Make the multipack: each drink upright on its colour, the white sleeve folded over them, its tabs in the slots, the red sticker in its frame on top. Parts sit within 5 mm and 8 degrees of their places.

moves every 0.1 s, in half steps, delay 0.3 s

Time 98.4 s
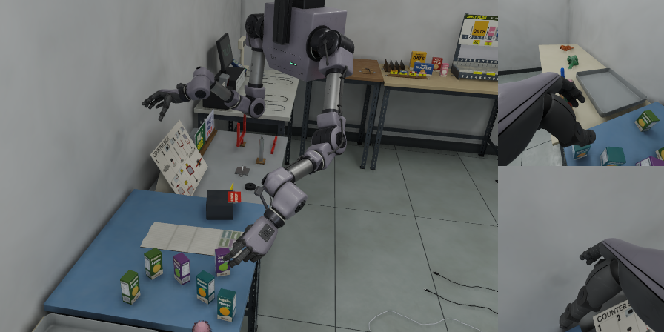C528 R410664672438571467435477573096t515488623i526605624m505606625r484606622l460602603e511672720 L498699495438577517526500597053t515488624i524419625m505419625r489460566l473462560e574651582

R500542500e499542498 L500542500e500544500
R500544500e500542500 L500542500e500542500
R500540500e500542500 L500540500e500542500
R500542500e499542498 L500542500e500542500
R500540500e499542498 L500542500e500542500
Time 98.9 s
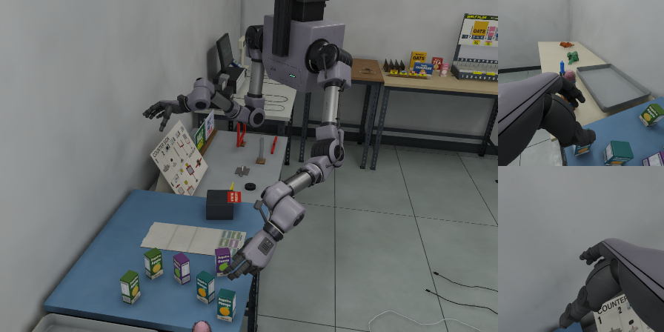C528 R410676672438571467435477573096t515488623i526605624m505606625r484606622l460602603e511684720 L498710495438577517526500597053t515488624i524419625m505419625r489460566l473462560e574662582

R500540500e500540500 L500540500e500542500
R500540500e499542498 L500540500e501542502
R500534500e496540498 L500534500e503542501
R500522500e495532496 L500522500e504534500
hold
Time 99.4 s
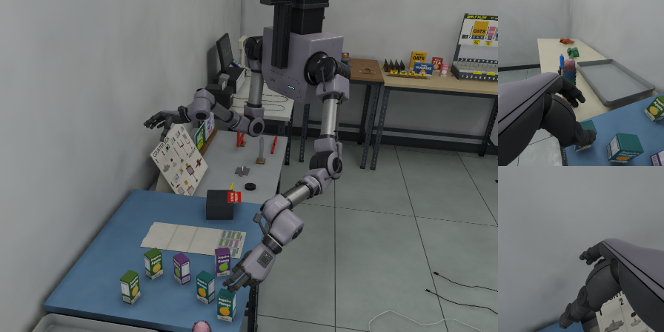C528 R410687672438571467435477573096t515488623i526605624m505606625r484606622l460602603e511695720 L498722495438577517526500597053t515488624i524419625m505419625r489460566l473462560e574674582

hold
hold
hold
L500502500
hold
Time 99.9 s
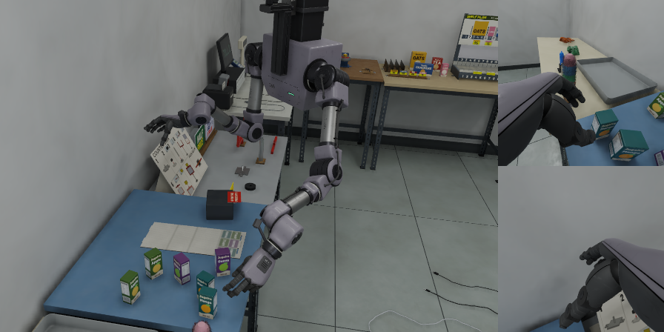C528 R410691672438571467435477573096t515488623i526605624m505606625r484606622l460602603e510702720 L498725495438577517526500597053t515488624i524419625m505419625r489460566l473462560e574680582

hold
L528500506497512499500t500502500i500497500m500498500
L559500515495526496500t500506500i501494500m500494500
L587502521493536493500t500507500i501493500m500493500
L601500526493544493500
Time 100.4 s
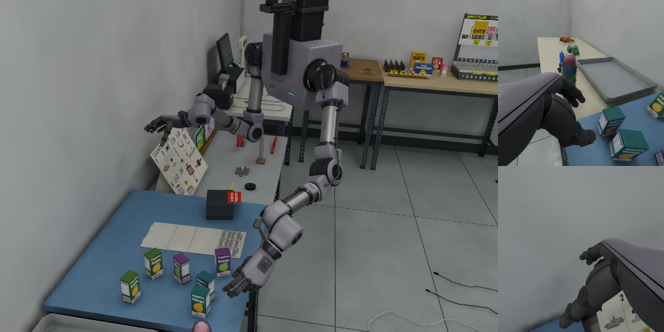C528 R409691672438571467435477573096t515488623i526605624m505606625r484606622l460602603e510702720 L498726496438577517527500596054t515488624i524419625m505419625r489460566l473462560e574680582

L611500529492550491500
L614498530490552492500
L612498531491552494500
L612498531493552493500
L612498531492552491500
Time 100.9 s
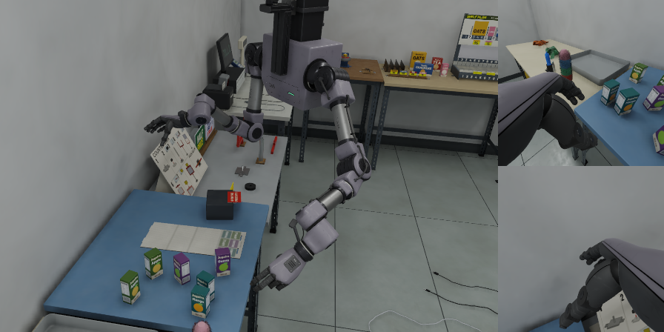C528 R410691672438571467435477573096t515488623i526605624m505606625r484606622l460602603e510702720 L524726502453583532560504580067t515494624i524412625m505412625r489460566l473462560e596674578

L612500531492550491500
L607500531492548491500
L599498530493546493500
L576500523496536493500
L553500516497524495500
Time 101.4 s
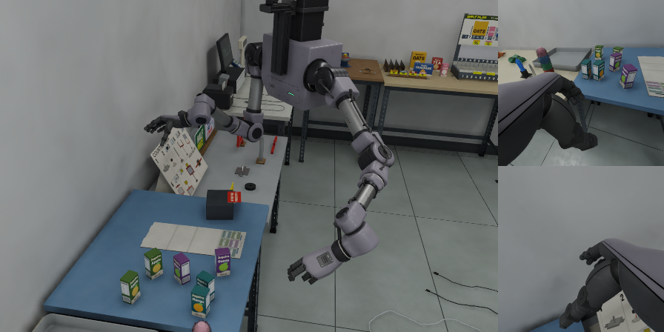C528 R410691672438571467435477573096t515488623i526605624m505606625r484606622l460602603e510702720 L555726511477588541590503544068t515495624i524412625m505412625r489460566l473462560e612661573

L530500510501514497500
hold
L500500500500500500500
hold
hold
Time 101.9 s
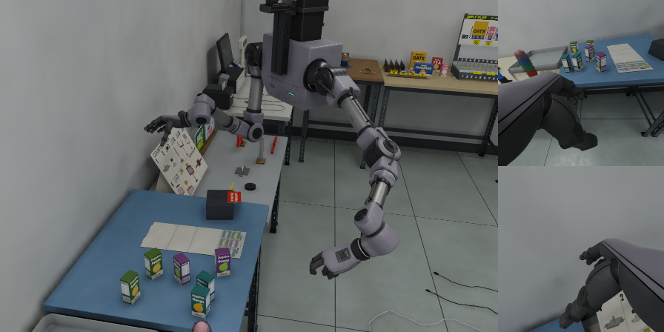C528 R410691672438571467435477573096t515488623i526605624m505606625r484606622l460602603e510702720 L570726515490590541598501521068t515495624i524412625m505412625r489460566l473462560e616656572

hold
B502503493
B506508479
B510514464
B513520452
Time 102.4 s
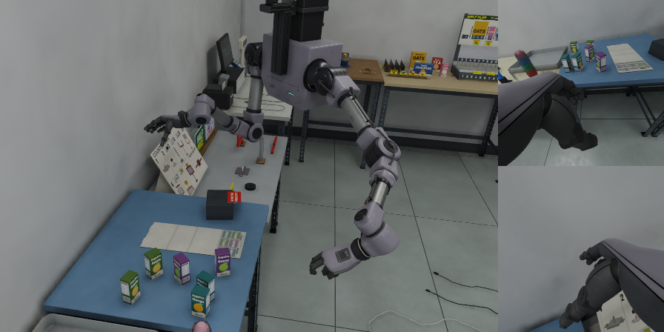C528 R410691672438571467436477573096t515488623i526605624m505606625r484606622l460602603e510702720 L570726515490591541598501521068t515495624i524412625m505412625r489460566l473462560e616656572

B516524441
B519526434
B521528429
B520529428
B520528429
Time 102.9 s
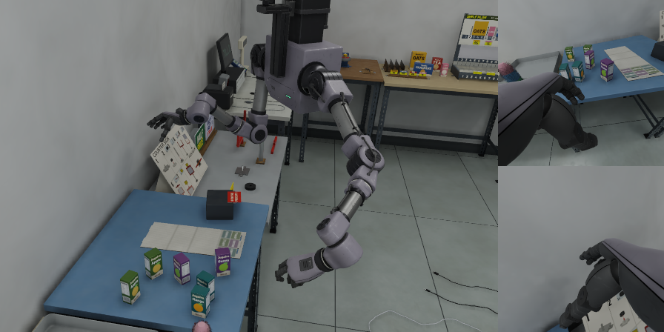C528 R409691686433571478449477583096t515488623i526605624m505606625r484606622l460602603e515702716 L540726504498591542600501504068t515495624i524412625m505412625r489460566l473462560e598656554

B518526435
B516523442
B513519452
B510514464
B506508479
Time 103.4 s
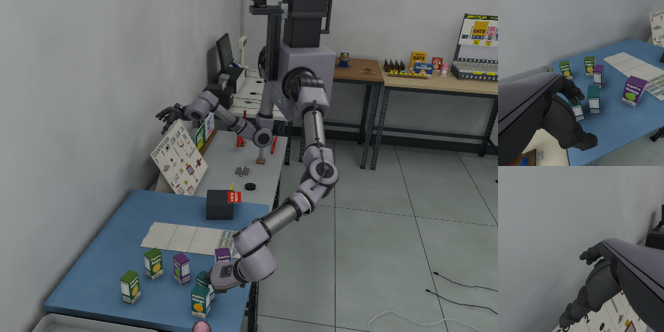C528 R411691706430571496472477593096t515488623i526605624m505606625r484606622l460602603e522702708 L491726496509591541598501478068t515495624i524412625m505412625r489460566l473462560e559656529

hold
hold
hold
hold
hold
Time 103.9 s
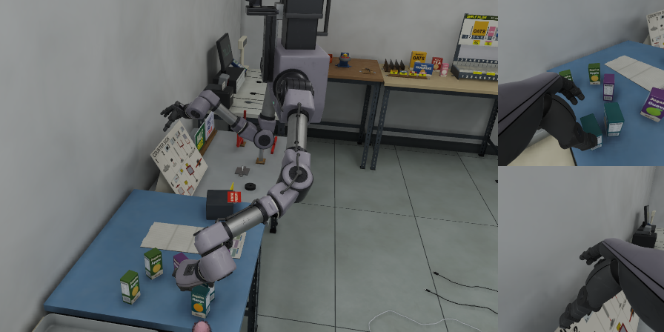C528 R413691713430571503481477595096t515488623i526605624m505606625r484606622l460602603e524702704 L473726496513591540595501469068t515495624i524412625m505412625r489460566l473462560e540656522

hold
L502524503t500499500i500501500m500501500
L502548506500502500500t500496500i500504500m500504500
L501556509t500495500i500505500m500505500
L502548506499502498500t500495500i500505500m500505500
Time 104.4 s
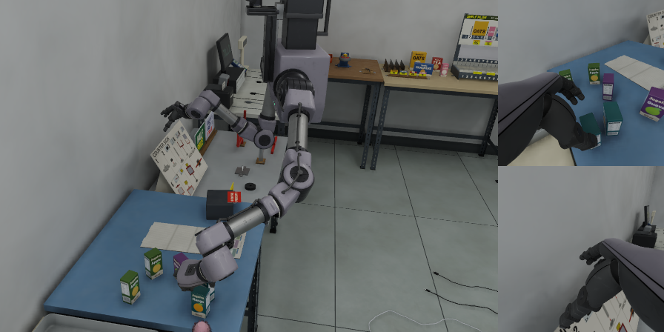C528 R413691713430571503481477595096t515488623i526605624m505606625r484606622l460602603e524702704 L473727496512591540595501469068t515495624i524412625m505412625r489460566l473462560e541656522

L502538503t500496500i500502500m500502500l500500499
L500530504t501486499i499507500m500507499r500500498l500500498
L500518504t500499500i500501500m500501500r500500501l500500499
Lr500500501l500500501
Lt499506500l500500501
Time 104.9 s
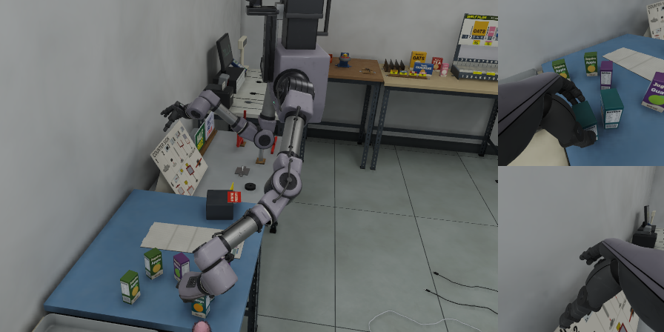C528 R413691713430571503481477595096t515488623i526605624m505606625r484606622l460602603e524702703 L474739498513591540595500468056t515488624i524417625m505417625r489460566l473462559e533663527

hold
Lt500498500i500502500m500502500
Lt500494500i500505500m500505500
Lm500505500
Lt500495500i500505500m500505500
Lt500496500i500501500m500502500
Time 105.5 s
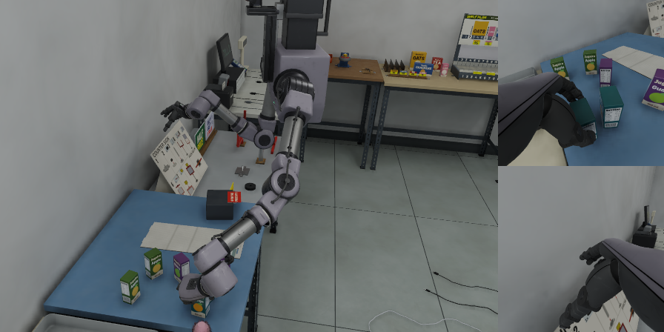C528 R413691713430571503481477595096t515488623i526605624m505606625r484606622l460602603e524702704 L474741498514591540595500468054t515488624i524419625m505419625r489460566l473462559e531664528

Lt500497500i500502500r500500499
L502500499t501493499i500504499m500503499r500500497l500500498
Lt501489498i500506499m500506498
L501496497r500500497l500500497
L499476498t501489498i499507499m500507498r500500497
L499452498m500506499l500500498
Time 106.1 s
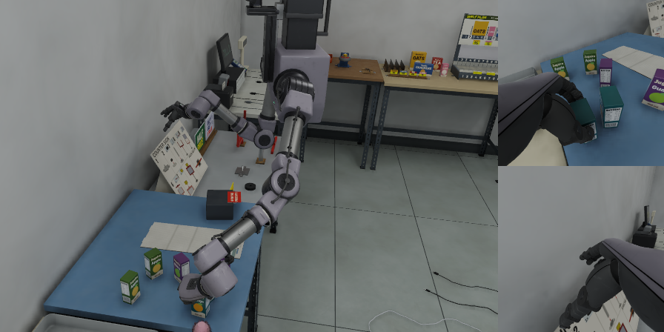C528 R413691713430571503481477595096t515488623i526605624m505606625r484606622l460602603e524702704 L474741498514591540595500468044t515482624i523423625m505423625r489460564l473462558e531664528

L501426497r500500497l500500498
L499408498r500500497l500500498
L496396500
L488394507501498502500r500499497l500499498
L457428522502486499500
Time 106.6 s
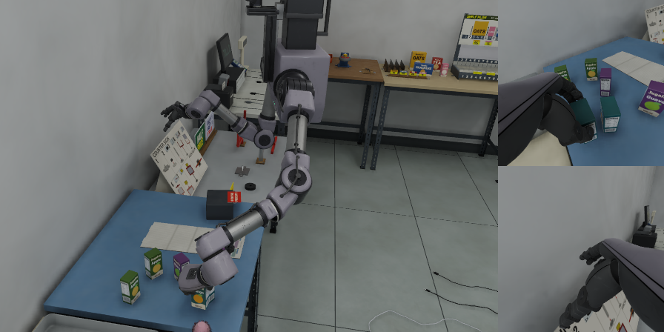C528 R413691713430571503481477595096t515488623i526605624m505606625r484606622l460602603e524702704 L474729498514591539595500468043t515482624i523424625m505424625r489460560l473462555e540659524

L425468538500472496500
L406490553500464496500r500499499l500499498
L408498553499462498500
L417500552498460501500
L427500553498460501500
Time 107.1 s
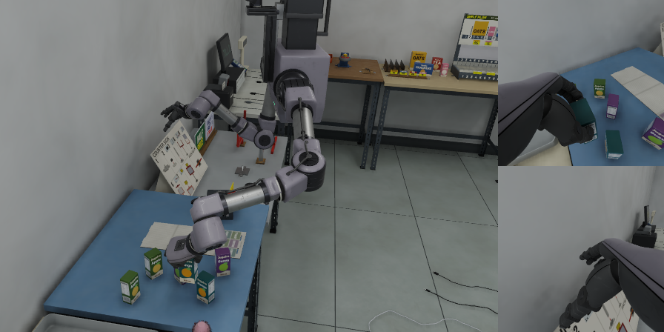C528 R413691713430571503481477595096t515488623i526605624m505606625r484606622l460602603e524702703 L463711504510591540598497481043t515482624i523424625m505424625r488459557l473461553e548643517

L440500555498460501500
L453500553499460503500
L468500551499458503500
L477500553498456501500
L490500551498454501500
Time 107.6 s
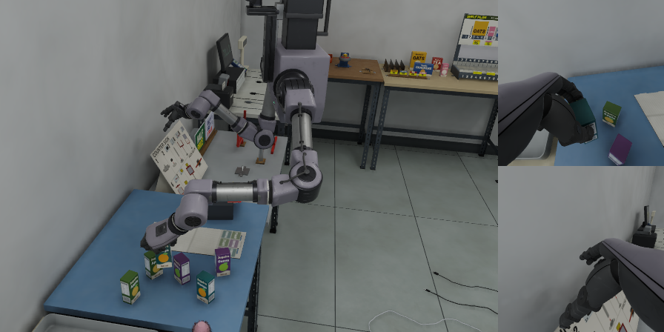C528 R413691713430571503481477595096t515488623i526605624m505606625r484606622l460602603e524702703 L443710519496591541598496517043t515482624i523424625m505424625r488458556l472461551e547656522

L503500550498450501500
L521500548498444501500
L533500545497440502500
L551500539498438504500
L562500531499436503500
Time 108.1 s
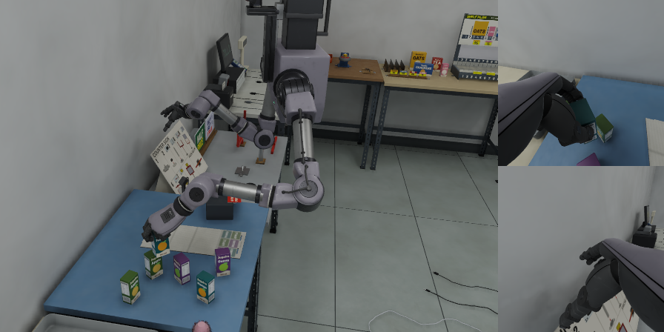C528 R413691713430571503481477595096t515488623i526605624m505606625r484606622l460602603e524702703 L439710533479592534582498557043t515482624i523424625m505424625r488458556l472461551e552671533

L574500527499434503500
L578500522501434502500
L576502518500442500500
L569502516500448500500
L556500514502458499500
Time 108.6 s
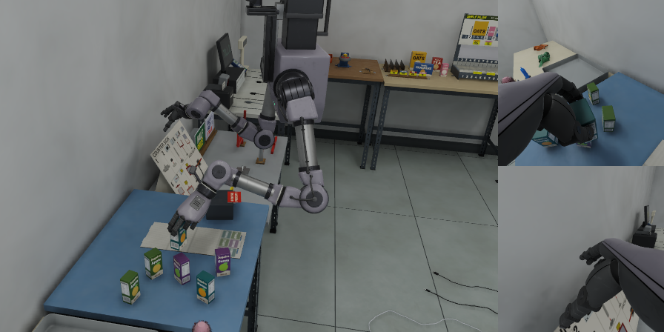C528 R413691713430571503481477595096t515488623i526605624m505606625r484606622l460602603e524702703 L455710541460591515536501593043t515482624i523424625m505424625r488458556l472461551e561690557

L547500511501466497500
L536500508501474497500
L528500506501482497500
L517500504499490498500
hold
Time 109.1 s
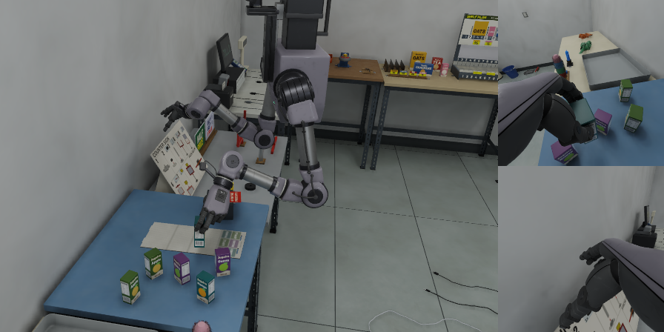C528 R413691713430571503481477595096t515488623i526605624m505606625r484606622l460602603e524702704 L471710544457590498494500600043t515482624i523424625m505424625r488458556l472461551e565698580

hold
hold
B499499500
B494495495
B484488485
B472480475
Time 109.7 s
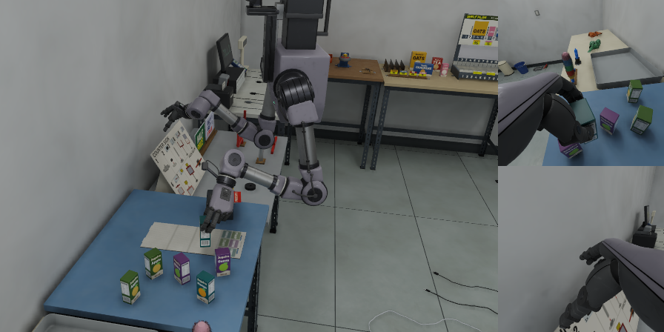C528 R413691713430571503481477595096t515488623i526605624m505606625r484606622l460602603e524702704 L474710545458591494488500599043t515482624i523424625m505424625r488458556l472461551e565699586

B463473467
B455467461
B451465457
B450465457
B454468460
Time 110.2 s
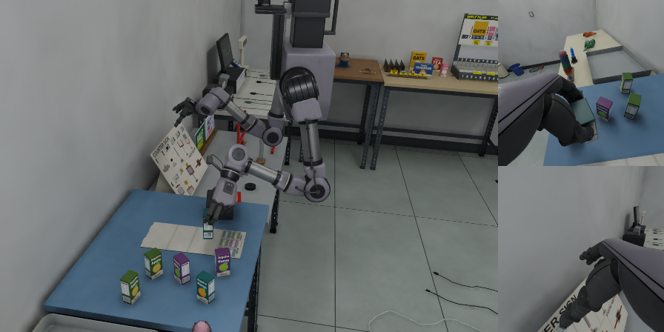C528 R427691730430571507487477597096t515488623i526605624m505606625r484606622l460602603e537702714 L476709559458591497495501600043t515482624i523424625m505424625r488458556l472461551e570699593

B460471464
B469477472
B479484481
B490493491
hold
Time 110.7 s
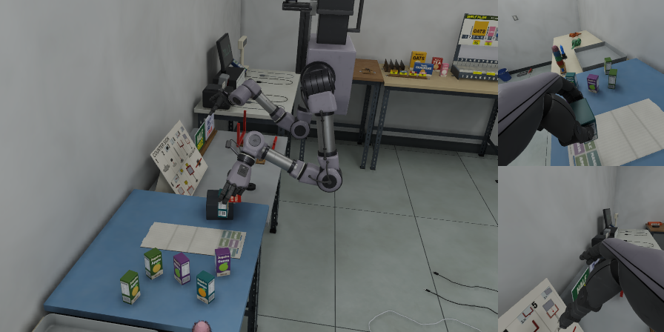C528 R465691768432571518502477597096t515488623i526605624m505606625r484606622l460602603e571702735 L487710591458591504510500600043t515482624i523424625m505424625r488458556l472461551e584699611

hold
hold
L501500502502500499500
hold
hold
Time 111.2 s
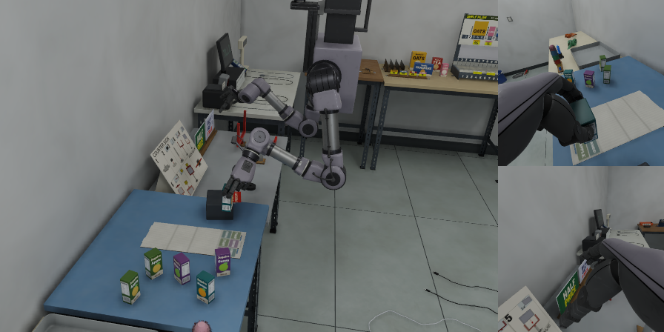C528 R473691776433571520506477597096t515488623i526605624m505606625r484606622l460602603e579702739 L489709598458591505513501599043t515482624i523424625m505424625r488458556l472461551e588699614

L499522503497502499500
L496550505496502500500
L498572504
L498582501
L502586499t500489499i500505500r500499500l500499500
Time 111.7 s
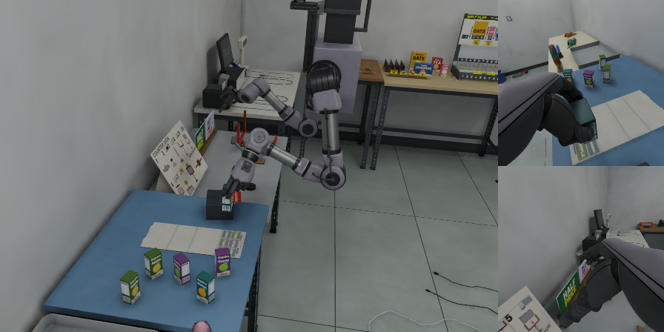C528 R473691776433571521506477597096t515488623i526605624m505606625r484606622l460602603e579702739 L489711598459591505514501599043t515482624i523424625m505424625r488458556l472461551e589699615

L502578499
L501560502
L500540500
L500526500
L500518500
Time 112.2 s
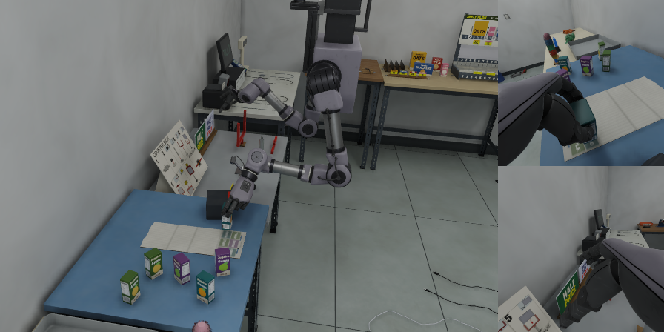C528 R473691776433571521506477597096t515488623i526605624m505606625r484606622l460602603e579702739 L489733599458591504514502599043t514482624i523424626m505424625r488457556l472460551e594699618

L500510500
hold
hold
hold
Lt501494499i500503499m500503499
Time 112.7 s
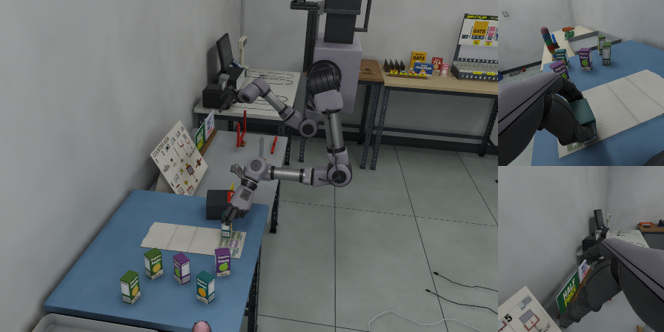C528 R473691776433571521506477597096t515488623i526605624m505606625r484606622l460602603e579702739 L489740599458591504514502599043t514482625i523424626m505424625r488457556l472460551e595699619

L500500500t500501500i500501500m500501500
Li500499500m500499500
L500494500
L498478501t500501500i500499500m500499500
L498458501i500499500m500499500
L494436499500502500500t500505500i500495500m500495500
L484428494499508498500t501504500i500496500r500502504l500501504
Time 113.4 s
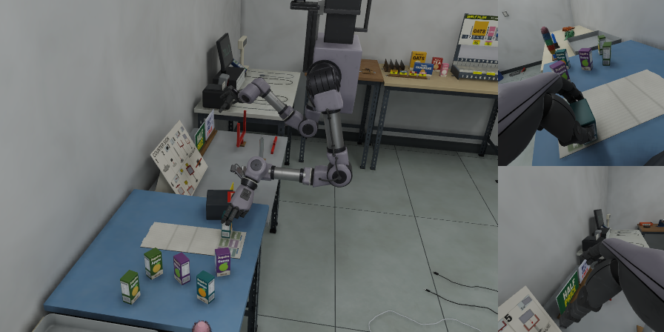C528 R473691776433571521506477597096t515488623i526605624m505606625r484606622l460602603e579702739 L489739599458591504514502599046t514484625i523423626m505422625r488457556l472460551e595699619

L456450483497528495500t501503500m500497500r500501505
L425480472496550490500r500501505l500501504
L414494465496560486500m500501500r500501506l500501504
L413498463496564486500l500501504
L417500458498564485500r500501504l500501503
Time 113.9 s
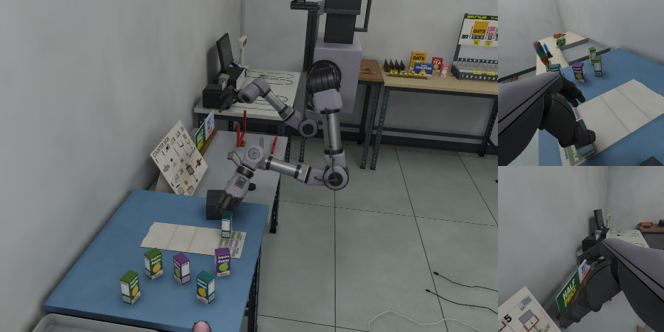C528 R473691776433571521506477597096t515488623i526605624m505606625r484606622l460602603e579702739 L482725597462592509529502596055t515488625i524418626m505418625r488459560l473461555e590698612

L421500450499562484500
L429498443500562486500
L439498437500562486500
L456498433501554490500
L466500431503550493500
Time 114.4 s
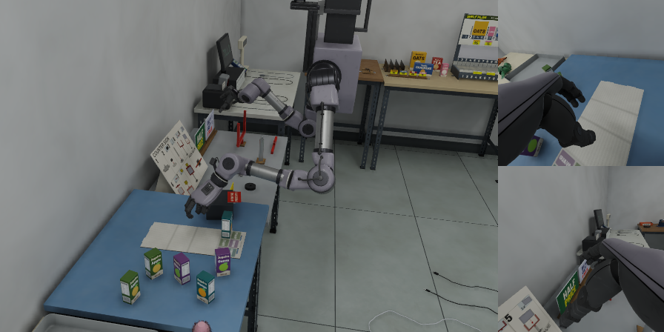C528 R473691776433571521506477597096t515488623i526605624m505606625r484606622l460602603e579702739 L461725586486596523577496563055t515488625i524418626m505419625r489460566l473462559e571686582

L481500432502546496500
L491500433501544497500
L499500434500542500500
L505500437499540503500
L513498435497538507500
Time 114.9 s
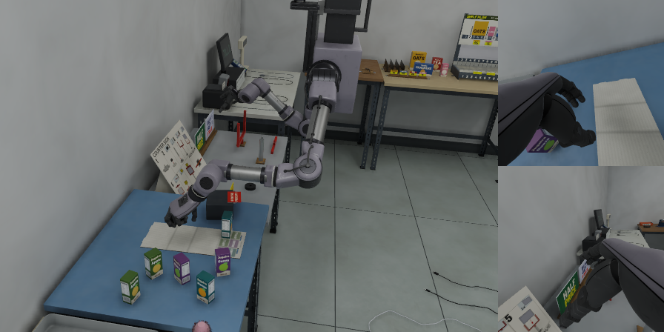C528 R473691776433571521506477597096t515488623i526605624m505606625r484606622l460602603e579702739 L452725568506596526597489519055t515488625i524418626m505419625r489460566l473462559e556671567

L519498436495538508500
L522500441496536509500
L522500448496532509500
L521500458496526509500
L517500468495520508500
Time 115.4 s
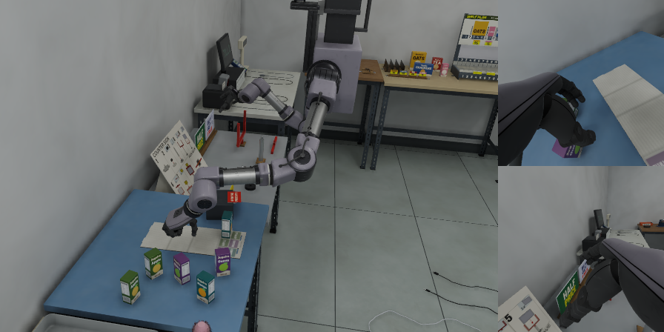C528 R473691776433571521506477597096t515488623i526605624m505606625r484606622l460602603e579702739 L455725550510597521598493483055t515488625i524418626m505419625r489460566l473462559e549662563

L512504478496514505500
L510508486498510504500
L506506494
hold
hold
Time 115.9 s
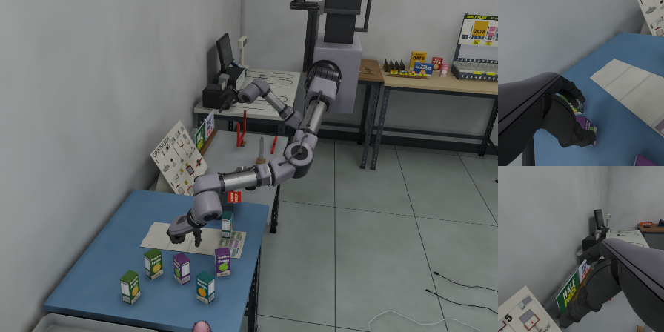C528 R473691776433571521506477597096t515488623i526605624m505606625r484606622l460602603e579702739 L459725541507598517593499464055t515488625i524418626m505419625r489460566l473462559e545658561

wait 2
B503503500
B510510500
B519520500
B528529500
B536536500
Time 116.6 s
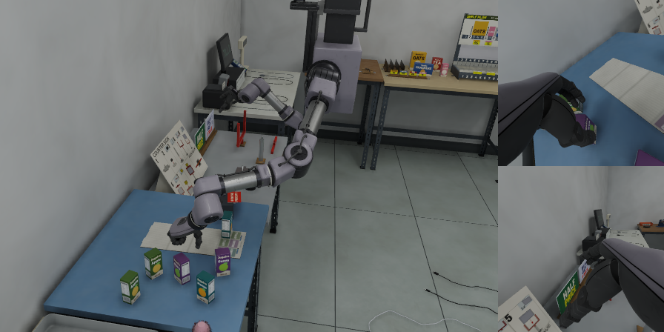C528 R473691775433571521506477597096t515488623i526605624m505606625r484606622l460602603e578702738 L459726540507598516593500463055t515488625i524418626m505419625r489460566l473462559e545658561

B541541499
B543544499
B541542500
B538539500
B531532500
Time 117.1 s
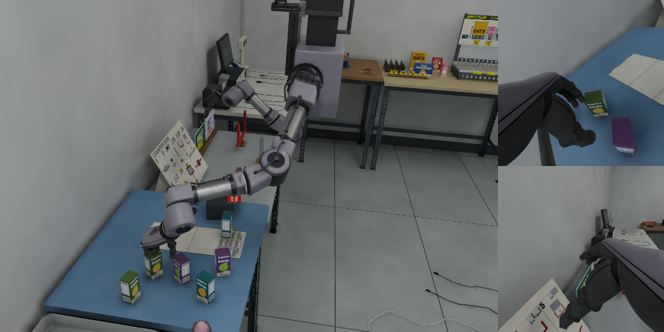C528 R452691760433571521506477597096t515488623i526605624m505606625r484606622l460602603e560702725 L438726525507598516593500463055t515488625i524418626m505419625r489460566l473462559e526658548

B523524500
B514514500
L504504502
hold
hold
